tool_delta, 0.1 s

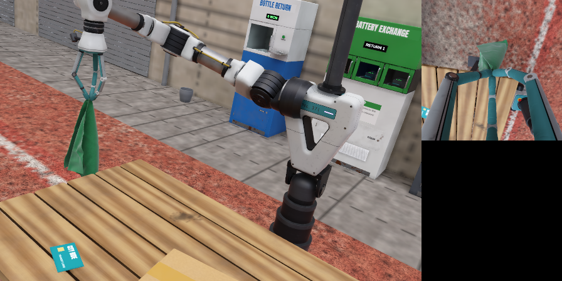R -329 372 1169, 0 100 0, 85 0 52, 2, tips 0 -6 200, 6 5 200, -7 5 200. Base. Camera 589, 6 36 93, 99 -17 0

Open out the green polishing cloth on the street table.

R509516566500500518513t500517493i481488491m519488491 B500500500
